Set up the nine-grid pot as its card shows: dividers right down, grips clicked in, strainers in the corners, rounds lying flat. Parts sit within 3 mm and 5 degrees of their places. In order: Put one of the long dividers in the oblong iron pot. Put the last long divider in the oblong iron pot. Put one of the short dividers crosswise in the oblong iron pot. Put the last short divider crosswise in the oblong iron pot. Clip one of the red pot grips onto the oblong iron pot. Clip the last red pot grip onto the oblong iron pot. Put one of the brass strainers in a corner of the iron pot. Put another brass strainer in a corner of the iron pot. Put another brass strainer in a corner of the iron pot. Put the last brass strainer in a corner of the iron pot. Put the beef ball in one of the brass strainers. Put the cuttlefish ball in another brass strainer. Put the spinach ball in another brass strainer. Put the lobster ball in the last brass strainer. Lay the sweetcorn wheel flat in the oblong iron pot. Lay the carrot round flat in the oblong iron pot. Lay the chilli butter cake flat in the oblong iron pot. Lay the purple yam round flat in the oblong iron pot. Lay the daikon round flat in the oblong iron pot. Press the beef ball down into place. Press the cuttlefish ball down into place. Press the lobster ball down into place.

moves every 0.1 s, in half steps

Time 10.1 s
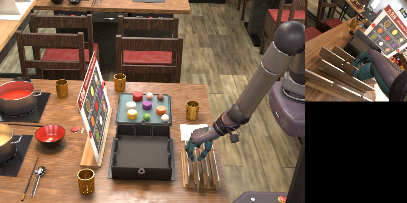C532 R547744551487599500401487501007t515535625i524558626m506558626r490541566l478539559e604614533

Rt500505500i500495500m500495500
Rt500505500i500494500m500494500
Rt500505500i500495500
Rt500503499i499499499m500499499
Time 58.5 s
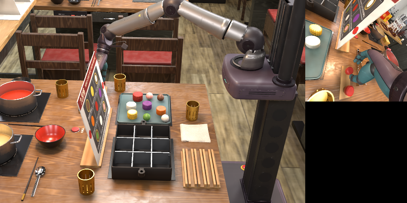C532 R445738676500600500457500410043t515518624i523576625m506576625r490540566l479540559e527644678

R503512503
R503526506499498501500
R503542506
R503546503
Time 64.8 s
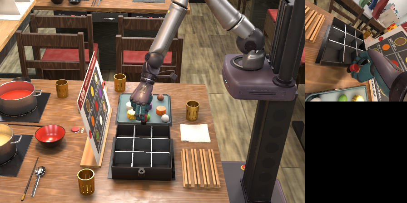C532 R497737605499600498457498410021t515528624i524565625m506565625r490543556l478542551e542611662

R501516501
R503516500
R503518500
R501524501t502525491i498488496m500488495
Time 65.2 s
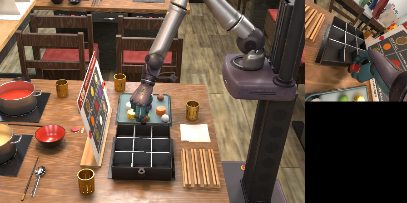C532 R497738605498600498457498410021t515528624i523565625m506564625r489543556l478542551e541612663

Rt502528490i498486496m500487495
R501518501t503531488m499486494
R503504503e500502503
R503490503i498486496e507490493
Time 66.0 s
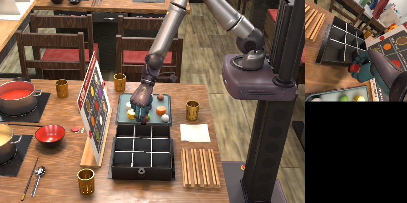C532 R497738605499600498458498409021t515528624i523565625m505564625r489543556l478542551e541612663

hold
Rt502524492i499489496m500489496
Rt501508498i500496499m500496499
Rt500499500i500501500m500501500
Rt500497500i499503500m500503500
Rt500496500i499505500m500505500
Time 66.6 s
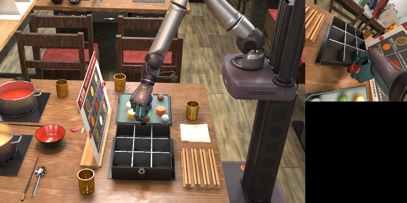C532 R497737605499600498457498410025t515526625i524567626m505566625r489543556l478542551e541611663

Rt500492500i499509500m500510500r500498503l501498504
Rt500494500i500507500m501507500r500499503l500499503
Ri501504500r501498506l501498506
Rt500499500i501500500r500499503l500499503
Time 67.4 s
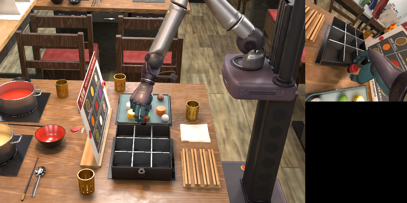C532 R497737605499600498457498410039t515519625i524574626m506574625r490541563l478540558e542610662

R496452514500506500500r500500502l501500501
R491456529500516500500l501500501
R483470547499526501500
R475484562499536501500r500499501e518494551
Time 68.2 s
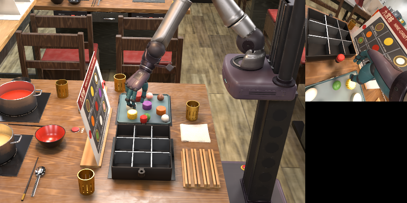C532 R490729619496600498434496425042t515518625i524576626m506576625r490540566l479539559e549606673

R470502578499536501500e511506533
R463498587500540503500e507484478
R453496598500544506500e503474446
R446494607500548506500e497482455
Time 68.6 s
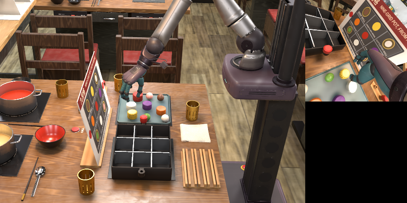C532 R483730634495600498418495443042t515518625i524576626m506576625r490540566l479539559e551606676

R443494613498550504500e495492467
R440496616498550504500e488500478
R438496617498550504500
R434498618498550504500
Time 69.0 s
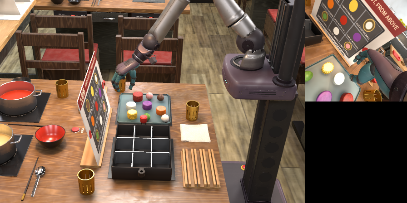C532 R473729652492600499406492468042t515518625i524576626m506576625r490540566l479539559e550606672

R431498621498550504500
R428498621500550506500
R428496621501548504500
R430498611501548504500
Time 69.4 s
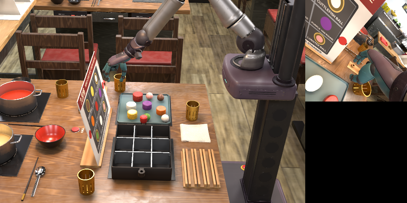C532 R461729672490600500401490495042t515518625i524576626m506576625r490540566l479539559e546609672

R435498598500546503500
R447502579500544503500
R457506563500540503500
R459518556500528503500
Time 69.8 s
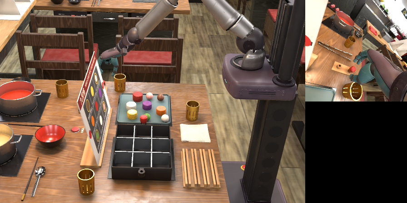C532 R451730686489599502403489520042t515518625i524576626m506576625r490540566l479539559e540614668

R460532552
R468544542
R480546529501502501500
R491532514
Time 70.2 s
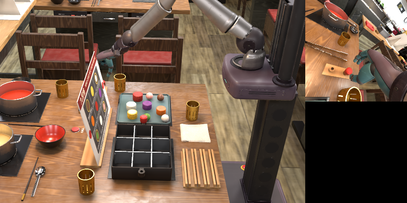C532 R445736693489599503404489526042t515518625i524576626m506576625r490540566l479539559e535622670

hold
hold
hold
R503502500
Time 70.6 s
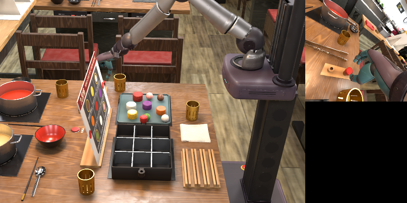C532 R445738694489599503404488526042t515518625i524576626m506576625r490540566l479539559e534623669

R503514500
R504528499499500501500
R504540499
R503546500
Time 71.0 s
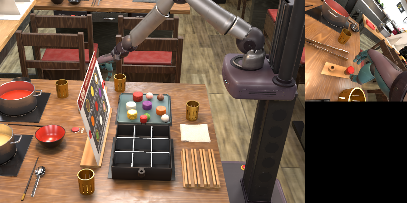C532 R445742694488599503404488526042t515518625i524576626m506576625r490540566l479539559e532626669

R503544500
R501534501
R501520499
hold
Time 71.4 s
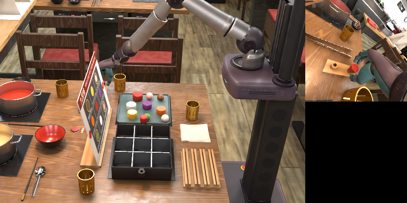C532 R445748694488599503404488526042t515518625i524576626m506576625r490540566l479539559e529630668

hold
Rt500505500i500494500m500495500
hold
Rt500505500i500494500m500495500
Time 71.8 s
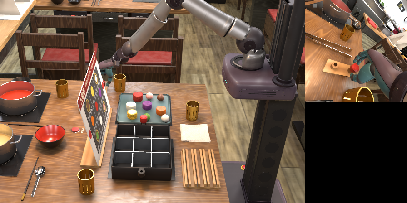C532 R445748693488599503404488526035t515521625i524572626m506572625r490540566l479539559e529631667

Rt500505500i500494500m500495500
Rt500504500i500494500m500495500
Rt500504500i500494500m500495500
Rt500505500i500494500m500495500
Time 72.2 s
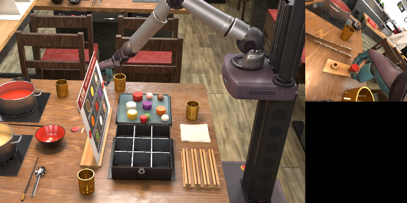C532 R445748693488599503404488526025t515525625i524566626m506567625r490540566l479539559e529631667

Rt500501500i500499500m500495500
Rt500503499i499497499m500499499
R503500500t501508498i499495499m500498499r500500499
Rt502514497i499493498m500496498r500500497l500500497
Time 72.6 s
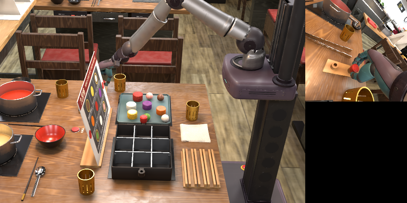C532 R445748693488599503404488526024t515526625i524564626m506565625r490540566l479539559e529631667

Rt501512497
R503496500t501512497i499493498m500495498r500500497l501500497
R501480501t501512497r500500497l501501498
R501458499i499492498l501501498
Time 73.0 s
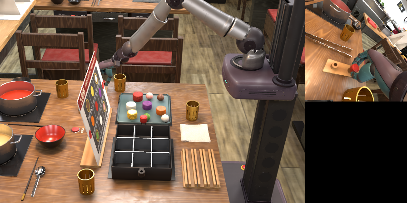C532 R445748693488599503404488526022t515527624i524564626m506565625r490540562l479540556e529630667

R506434495r500500497l500500498
R511420485t502513497i498492498r500500497l500500498
R521422470l500500498
R532432452r500501498l500501498
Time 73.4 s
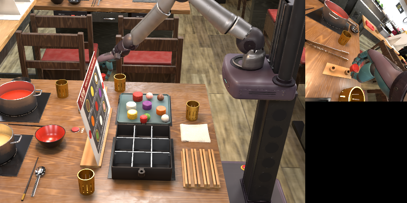C532 R446737692488599503404488527022t515527624i524564626m507565625r490540559l479540553e534622667

R545452430500498500500t502514496m499494498r500501498l500501498
R556470410
R565484393500496500500i499491497r500501499l500501499
R570492384t502514496e522472360
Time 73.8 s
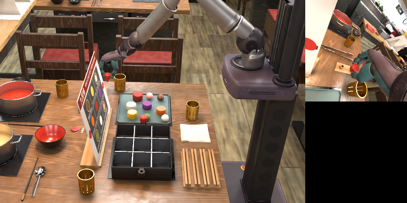C532 R453731681488599503404487526022t515527624i524564626m506565625r490541557l478541551e538613653

R572496377t502516496r499502499e528480354
R568498372
R563498369
R556498367
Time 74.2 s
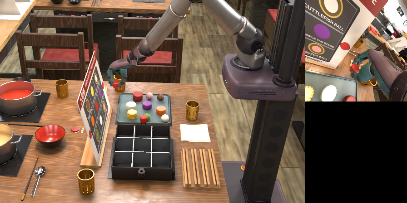C532 R464730661488599503404487525022t515527624i524563626m506564625r490542556l478542551e544610630

R547498364
R542498361500498500500
R535500359
R532500359
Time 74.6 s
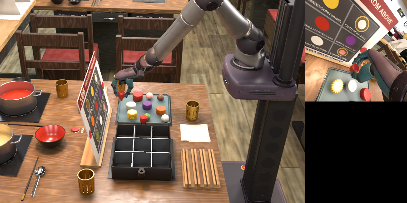C532 R473730636487599503404487524022t515527624i524563626m506564625r490542556l478542551e554611609

R531500357500496500500
R531498357
R528498357500496500500
R529498359500494500500
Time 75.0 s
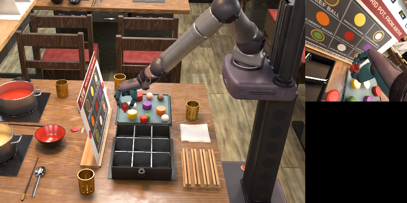C532 R477730613487599503403487522022t515527624i524563626m506564625r490542556l478542551e567616592

R529498359500494500500
R531498357500494500500
R531498357500494500500
R531498357500494500500
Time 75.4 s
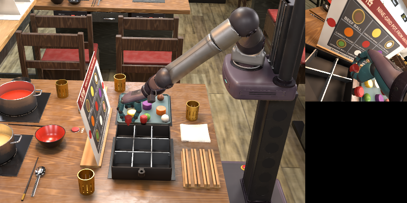C532 R482730590488599502403487519022t515527624i524563626m506564625r490542556l478542551e581622580

R532498359500494500500
R533498357500494500500e567546458
R535498359500494500500e562546464
R535498359500494500500
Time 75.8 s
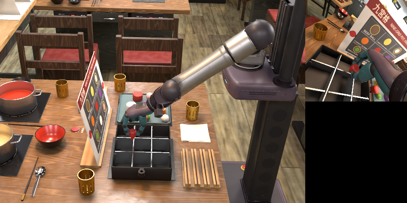C532 R487730566488599502402488516022t515527624i524563626m506564625r490542556l478542551e592630572

R533498360500492500500
R533500360499492501500
R533502366499492501500
R532504374
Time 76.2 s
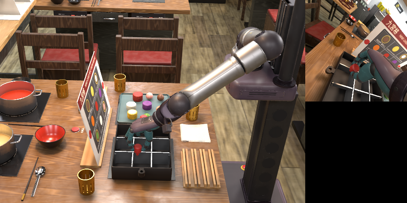C532 R492731546488599502402487512022t515527624i524563626m506564625r490542556l478542551e599638568

R527506398500496500500
R520510426500496500500
R512508460
Rt501515496i498491497
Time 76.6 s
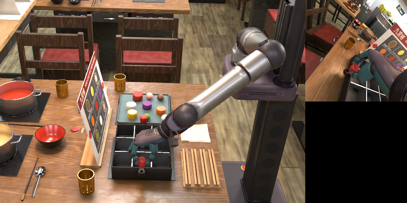C532 R496732530487599501401487510022t515527624i524563626m506564625r490542556l478542551e601644566

hold
hold
hold
R499504501497500497500
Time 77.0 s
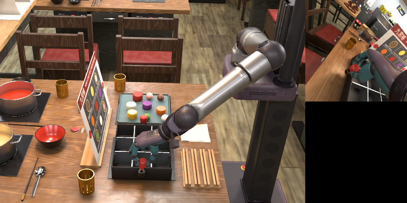C532 R497732529487599501401487509022t514527624i524563625m506564625r490542556l478542551e601644566

R497510500497500494500
R497514500
R497516500
hold
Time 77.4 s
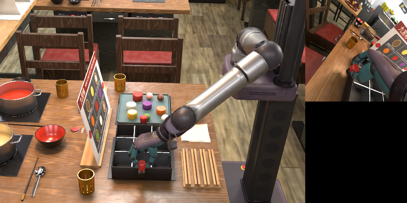C532 R496735529490599500401490509022t514527624i524563625m506564625r490542556l478542551e599644566

R501506501
hold
hold
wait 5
R501496504
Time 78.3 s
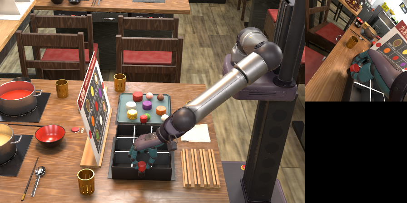C532 R496736529490599500401490509022t514527624i524563625m506564625r490542556l478542551e599645566

hold
hold
R501498501
hold
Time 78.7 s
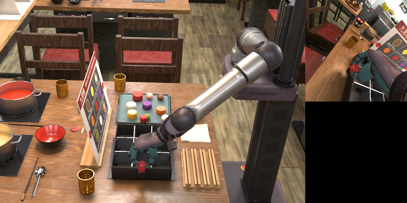C532 R496736529490599500401490509022t514527624i524563625m506564625r490542556l478542551e599645566

hold
R501504501t503524493i498487496m500491497
R501508501t504531488i497483494m500487494
R501514501t504532488
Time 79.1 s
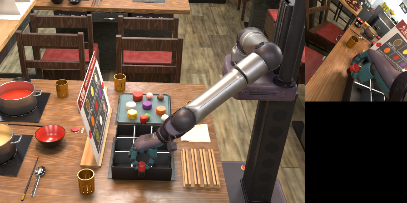C532 R496736529490599500401490509021t514528624i524563626m506564625r490542556l478542551e599645565

R501514501i497482494m500486494
R501516501
R501516501
R503518503
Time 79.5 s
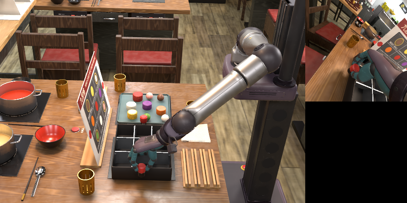C532 R496738529490599500401490509020t514528624i524563626m506564625r490542556l478542551e598647565

R503522503
R503524503
R503520503
R501506501
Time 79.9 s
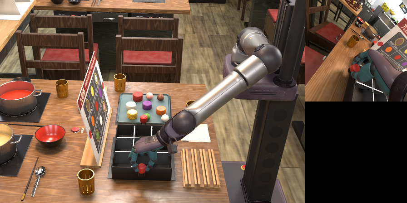C532 R496739529489599500401489509020t513528624i524563626m506564625r490542556l478542551e598648565

R500492503
R501490504
hold
hold
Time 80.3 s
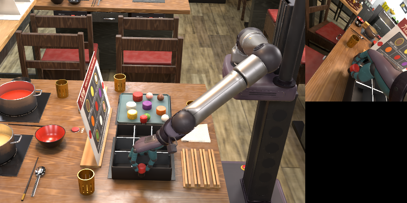C532 R496738529490600500401490509020t514528624i524563626m506564625r490542556l478542551e598647565

R501492501
R501492501
hold
Rt502517495i498491497m500493497
Rt500501500i500501500m500499500
Rt500498500i500502500m500502500
Rt500496500i500504500m500504500
Rt501492499i500511499m500510499r500499502l500499501
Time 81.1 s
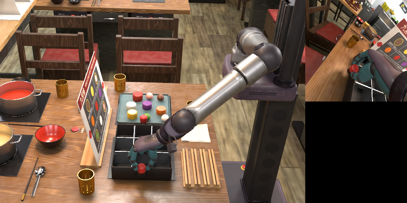C532 R496737529490599500401490509026t513524625i524565626m506566625r490542556l478542551e598646565

Rm500510500r501497503l500500503
Rt501496500i499506500m500505500r500498506l500499504
Rt501500500r500499504l501497504
R503488503r500500503l501498505
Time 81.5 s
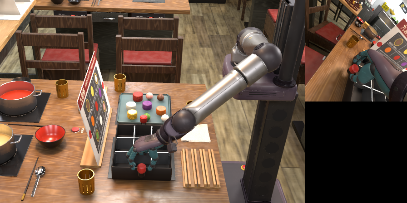C532 R496737529490599500401490509041t514518624i524575625m506575625r490540560l478541554e598646565

R501468504r500500502
R500450524500502500500r500500502
R495440558500506500500r500500502l500500502
R491446594497512503500t500488500i500512499m500512500r500500502
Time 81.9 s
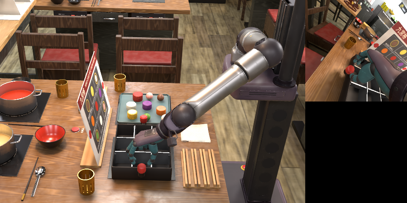C532 R496732532490599500401490510039t515519624i523574626m506574625r490540564l479539559e599641567

R488460618493520504500t500485500i500515499m500515500r500500502
R487476632490524504500i500513500
R488488640488526505500t500493500
R486494647490524504500
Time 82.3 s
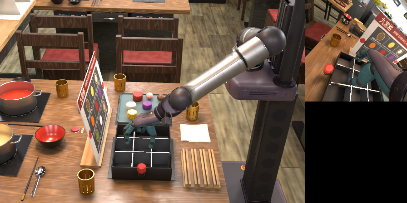C532 R493726551488599497403489522068t515505624i524589625m506588625r490540566l478539560e600633570

R486498649490522504500
R486498649490518504500
R486500649491516505500
R485500651491514505500
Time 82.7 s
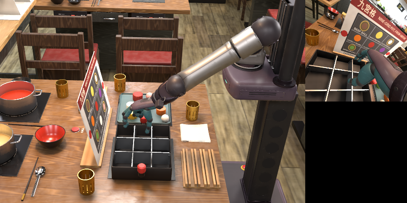C532 R490726572485599493406488532070t515504624i524589626m506589625r490540566l478539560e595625574

R483498649493514504500
R480498649493514504500
R479498648490512504500
R478498649490512504500
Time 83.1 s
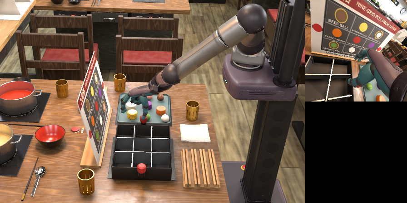C532 R486726598482598489410488541070t515504624i524589626m506589625r490540566l478539560e583617582

R475498649490510504500
R473498647491510505500
R469498646491510505500
R464498645490510504500
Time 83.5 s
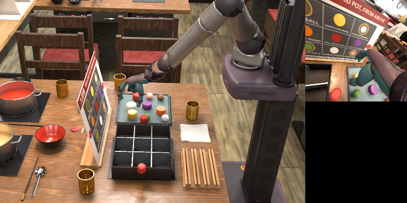C532 R481726622479597485412488547070t515504624i524589626m506589625r490540566l478539560e566610599

R459498644488510505500
R452498642488508505500
R447498639488508505500e427492638
R440496637488510505500
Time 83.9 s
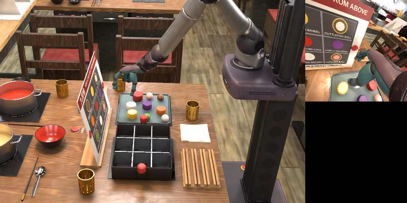C532 R473727644477595481415490552070t515504624i524589626m506589625r490540566l478539560e552607621

R432496634488512505500
R422498629488512505500
R413498621488512505500
R402498612487514504500
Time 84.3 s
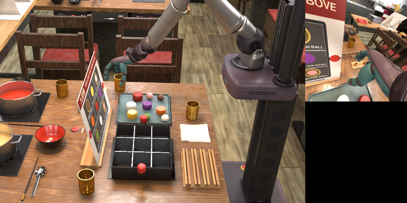C532 R460727664473593476419491557070t515504624i524589626m506589625r490540566l478539560e543609642

R393496599487516504500
R382496584487518504500
R374496570488520505500
R367498552487522506500
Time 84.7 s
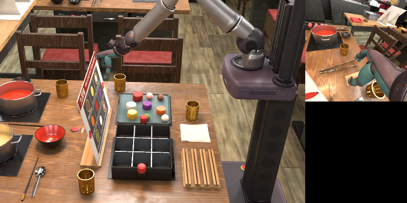C532 R441726678470591472424495565070t515504624i524589626m506589625r490540566l478539560e537616660

R363498536487526506500
R366502521487528506500
R373504509487530506500
R381512496488526505500
